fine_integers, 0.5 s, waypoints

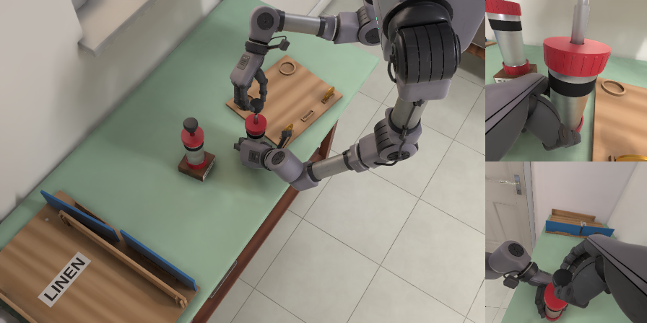R 334 -8 231, -26 33 -91, 77 63 1, 30, tips 15 24 124, 22 68 125, 5 69 125, -12 43 56, -28 40 50. L 332 -3 21, -13 -63 -76, -98 20 1, 53, tips 15 -13 125, 23 -79 125, 5 -82 125, -12 -43 56, -28 -40 51. Base. Camera 376 876 1419, 0 -51 -86, -100 1 -1
33384,-818,23062,-11685,-24777,-2671,2970,1482,2406,12410,2239,6843,12533,500,6910,12475,-1177,4269,5551,-2779,4033,5049,33159,-329,2107,16061,-19581,5835,5284,1453,-1291,12450,2342,-7937,12544,500,-8213,12538,-1174,-4255,5619,-2769,-3987,5055,0,0,0

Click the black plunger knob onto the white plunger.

33396,-308,22609,-11682,-24786,-2729,1531,2008,6453,10623,2040,4553,11734,500,4873,11628,-1166,4274,5543,-2748,4001,5070,33110,-295,2105,16054,-19559,5830,3868,2106,-6103,10744,2141,-5428,11951,500,-5793,11823,-1163,-4258,5612,-2757,-3994,5095,4,-15,-1
